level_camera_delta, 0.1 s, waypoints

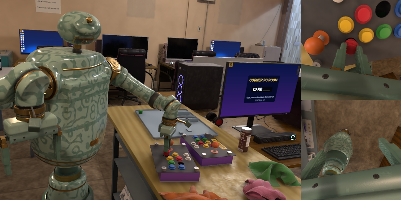R -272 352 594, 1 100 1, -74 1 -68, 110. L 116 537 1100, 0 100 0, -34 0 -94, 19. Base. Camera 1463, 2 27 96, 100 -7 0

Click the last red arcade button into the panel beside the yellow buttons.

R500499500 L500512500501499500481 B500499500
